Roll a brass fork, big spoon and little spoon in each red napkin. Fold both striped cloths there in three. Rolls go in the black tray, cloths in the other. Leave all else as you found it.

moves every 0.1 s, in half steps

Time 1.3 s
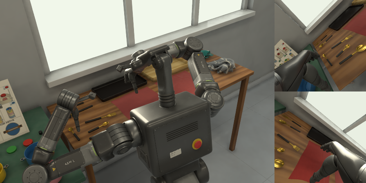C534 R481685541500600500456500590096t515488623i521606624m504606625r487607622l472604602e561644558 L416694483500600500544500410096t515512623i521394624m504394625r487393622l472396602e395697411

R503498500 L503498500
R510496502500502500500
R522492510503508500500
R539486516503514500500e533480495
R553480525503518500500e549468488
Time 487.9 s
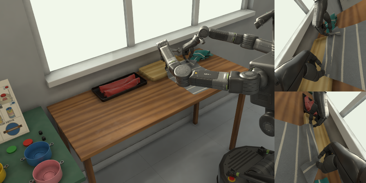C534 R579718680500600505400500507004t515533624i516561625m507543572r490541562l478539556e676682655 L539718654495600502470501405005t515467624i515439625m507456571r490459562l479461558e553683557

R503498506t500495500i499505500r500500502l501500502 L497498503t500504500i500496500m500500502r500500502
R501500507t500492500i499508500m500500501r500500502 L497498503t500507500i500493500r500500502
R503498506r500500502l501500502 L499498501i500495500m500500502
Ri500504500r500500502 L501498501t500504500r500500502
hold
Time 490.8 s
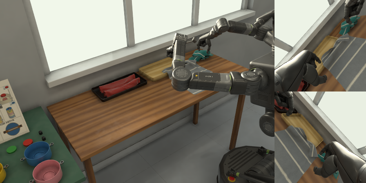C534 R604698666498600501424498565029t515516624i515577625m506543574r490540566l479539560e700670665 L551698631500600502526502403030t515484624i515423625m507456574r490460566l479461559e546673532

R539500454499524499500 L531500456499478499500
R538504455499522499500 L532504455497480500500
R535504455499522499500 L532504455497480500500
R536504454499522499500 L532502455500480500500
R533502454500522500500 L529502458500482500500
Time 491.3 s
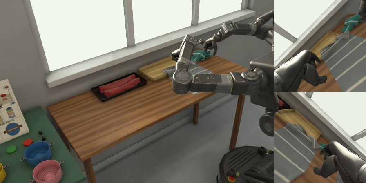C534 R613699655499600501438499579029t515516624i515577625m506543574r490540566l479539560e701669665 L559699620500600502543502410030t515484624i515423625m507456574r490460566l479461559e546673524

R530502459500520500500 L526502463499484499500
R524502470499514499500e492490497 L520502471497486500500
R518502481499510499500 L517500480499490501500e499492490
R512500489 L511500488
R506498495 L506496495500498500500
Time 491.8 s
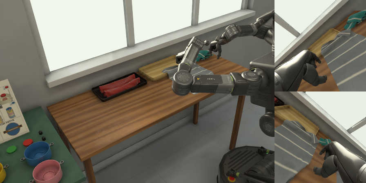C534 R618700648499600501448499585029t515516624i515577625m506543574r490540566l479539560e700667665 L563700613499600501552502415030t515484624i515423625m507456574r490460566l479461559e546672521

hold
hold
hold
R501506499500504500500 L503506500
R500514497500508500500t500501500 L501514501t500499500
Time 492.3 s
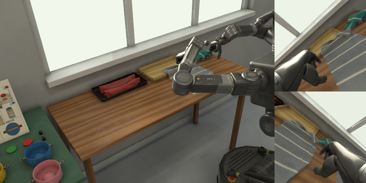C534 R618701648499600501449499586029t515516624i515577625m506543574r490540566l479539560e700667664 L563701613500600501552501415030t515484624i515423625m507456574r490460566l479461559e546672521

R497526497500510500500 L501526501
R494532497500512500500i500499500 L501532501i500501500
R494538497500516500500e482502495 L503538500
R495542494500518500500e481490493 L500542500
R495544494500520500500t500505500i500495500m500500499r500500499l500500499e478496493 L500546500t500495499i500505499m500500499
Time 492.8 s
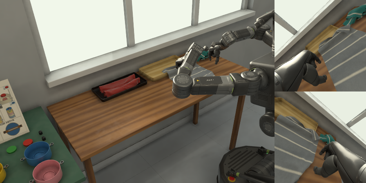C534 R617710647500600501461499592028t515517624i515576625m506543574r490540566l479539560e696669664 L563710614500600501552501415028t515483624i515423625m507456574r490460566l479461559e545675520

R493546495500520500500t500501500i500499500m499500500r499500500l501500500 L500548500t500499500i500501500m499500500
R494544497500518500500t500505499i500495499r500500499l500500499 L501544501t500496500i500504500m500500499
R494544497500518500500t500499500i500501500m500500501r500500501l500500501e474514492 L501546501t500501500i500499500m500500501
R497544497500516500500e479510492 L503544500500500500500
R497546497500512500500 L503544500
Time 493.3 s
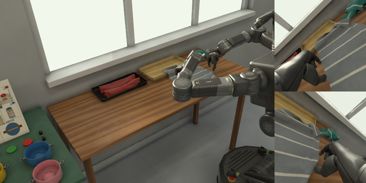C534 R615722646500600500475500597025t515519624i515575625m506543574r490540566l478539560e690672662 L562722614500600501552501415025t515481624i515425625m506456575r490460566l479461559e545680519

R500544497 L503542500
R501540499l500500499 L503538500
R501528501 L503528500
R501520499 L501520499
R501510499 L501510499
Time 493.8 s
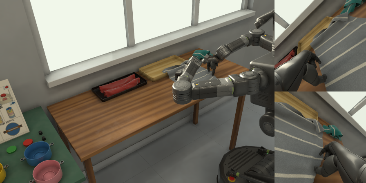C534 R614730646500600500477500597025t515519624i515575625m506543574r490540566l478539559e689677661 L562731614500600501552501415026t515482624i515425625m506456575r490460566l479461559e546683518

hold
R503498500
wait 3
R503500500 L503500500
hold
R501502499 L503502500
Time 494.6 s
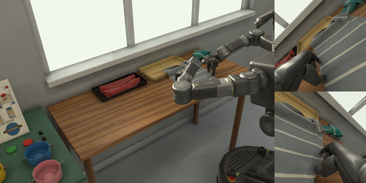C534 R614731646500600500477500597025t515519624i515575625m506543574r490540566l478539559e689678661 L562731614500600501552501415026t515482624i515425625m506456575r490460566l479461559e546684518

R501502499
L501502499
R503502500
L501502499
R503502500 L503502500
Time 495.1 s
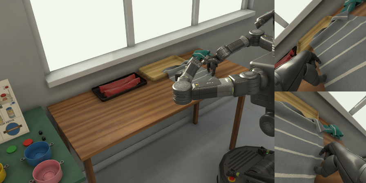C534 R614732646500600500477500597026t515518624i515575625m506543574r490540566l478539559e689678661 L562732614500600501552501415026t515482624i515425625m506456575r490460566l479461559e546684518

Lt500500501
R503502500 L503504500
Lt500495500i500504500m500500498r500500499
L501504499t501490498i501509499m500500497r500500497l501499498
Lt501500500i500499501m499500500r500500501l500500501
Lt500502500m500500501r500500501l500500501
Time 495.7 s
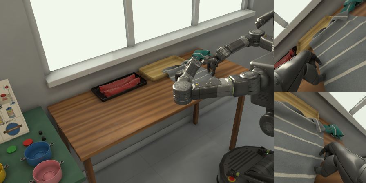C534 R614732646500600500477500597025t515518624i515575625m506543574r490540566l478539559e689678661 L562732614500600501552501415019t515477624i516430625m506456573r490460564l479461558e546684519

Rt500501500i500499500 Lt500504501i499495501
Rt500503500i500497500r500500499 Lt500504501i499496500
Rt500508499i500492499m500500497r500500497l501500498 L503502497
R503500500t501510499i501491499 L503500497
Ri501492499m500500497r500500497l501501497 Lt500502501i499500500
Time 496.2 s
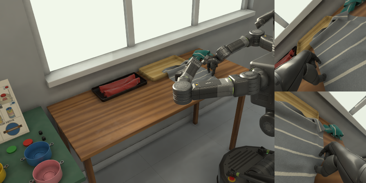C534 R614732646500600500477500597020t515522624i515570625m506543573r490540565l479539558e689678661 L562732614500600501552501415023t515479624i515425625m506456574r490460566l479461560e546684518

Rt500498501i500504501m500500499r500500499l501500500 Lt500498500i501503500
Rt499494501m500500502r500500502l500500502 Lt500493499i501508499m500500498r500500498l500499498
R503498500500500500500t499493501r500500502l500499502 L503498500t500490498i501510498m500500497r500500497l501500497
Rt499494501i499502500r500500502l500500502 Lm500500497l501500497
Rt499495501m500500502r500500501 Lt500494499i500505499m500500497r500500497l501499497
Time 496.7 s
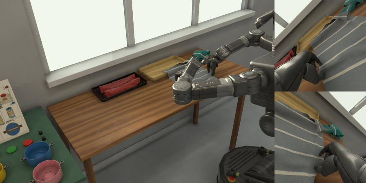C534 R614732646500600500477500597021t515522624i515572626m506543573r490540565l479539559e689678662 L562732614500600501552500415011t515471623i516434624m507456571r490460563l479461557e546684519

Rt500496500m500500501 Lt500496500m500500497r500500497l501500497
Rt500497500 Li500503500m500500497l500500498
L501496499t500509502i500493502m500500505r500500505l500501504
Lt500511502i500491502r499499504
Rt500499500 Lt500510501r499499504l500499503
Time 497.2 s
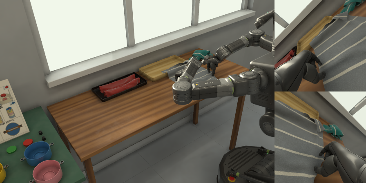C534 R614732646500600500477500597023t515519624i515572626m506543574r490540566l479539559e689678662 L562732614500600501552501415016t515474624i516431625m507457573r490460564l479461558e546684518

Lr500500502l500500501
Rt501500500 Lt500503500i499499500l500500501
Lt500501500
Rt500504500i500497500 Lt500495500i500504500
R501500499i500495499 Lt500495499i500503499
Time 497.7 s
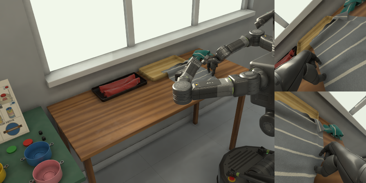C534 R614732646500600500477500597021t515521624i515571626m506543574r490540566l479539559e689678662 L562732614500600501552501415019t515477625i515429626m507456574r490460566l479461560e546684518

Rt501509498i501490498m500500498r500501498l500500498 Lt500499500i500501500
Rt501514497i502486497m500500497r500500497 Lt500499500i500501500
R503502500m500500497l501500497 L503500500t500495499i500506499m500500499r500500499l500500499
Rm500500497r500500497 Lt500498500i500503500m499500500r499500500l501500500
R503500500t500501501i499500501m500500497r500500497l501501498 Lt500497500i500503500
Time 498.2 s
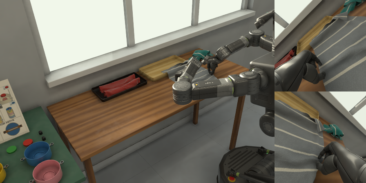C534 R614732646500600500477500597001t516534622i517557623m507543570r490540562l479539556e689678661 L562732614500600501552501415013t515473624i515433625m506456574r490460566l479461559e546684518

R503500500t500497501i499503501m500500497r500500497l500500498 L503500500t501493499i501506499m500500498r500499498l500500498
R503502500t500497502m500500497r500500497l500500498 L503502500t501488497i501511497m500500497r500500497l500500497
Rt499494502i499507502m500500501r500500501l500500501 L501504499t501491498i501509498m500500497
Rt499488503i499511502m500499504r500499504l500499503 Lt500497500i500502500m500500497r500500497l501499497
R503498500t499486502 L503498500t500502501i500498501m500500497r500500497
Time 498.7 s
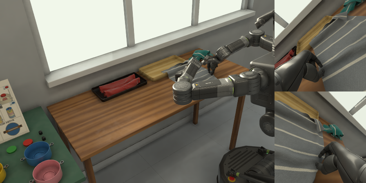C534 R614732646500600500477500597009t515531624i515566625m507543570r491539563l479539557e689678662 L562732614500600501552501415000t516463622i516442623m506456570r490460562l479460556e546684518

Rt499486501m500499503l500499503 Lt499501501i499499501m500500497l501499498
Rt499488501m500500502r500500502 Lm500500497r500499497l500500498
Lt500499500i500501500l500499498
Rm500501501r500501501l500501501 Li500501500m500499498
Rm500501501r500501501 Lr500499499
Rt501498500
Rt501500500m499501501 Lm500500501r500499500l500500501
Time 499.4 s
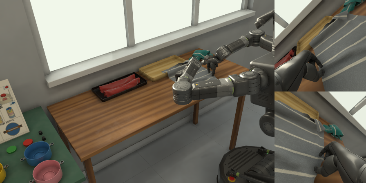C534 R614732646500600500477500597023t514519625i515570626m507543573r491540566l479539559e689678662 L562732614500600501552501415000t516463623i516442624m506455565r490458559l479459553e546684519

R501498499t501505500i500496500 L501496499t500501500i500499500r500500501
R501492499t501506500 L501490499t500503501i500497501m500502503r500501503l500500502
R500484500t501499500i500505500 L500482500t499509501i499491501m500500504r500503504l501502504
R497476503 L500474503t500513501i499488501m500499505r500503504
R495474510501496501500t500497500i500506500 L497474508t500508501i499493501m500499504r500501503l500500503
